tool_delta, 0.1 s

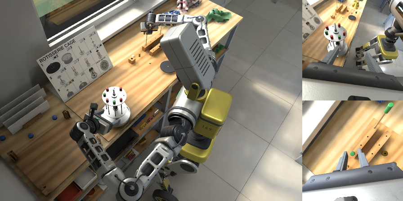R 48 1106 1366, -8 87 49, 98 0 17, 30. L -123 964 591, 43 57 69, 85 0 -53, 80. Base. Camera 1276, 5 81 58, 100 -7 0

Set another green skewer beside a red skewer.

R500500500500500500470 L500500500 B500500500
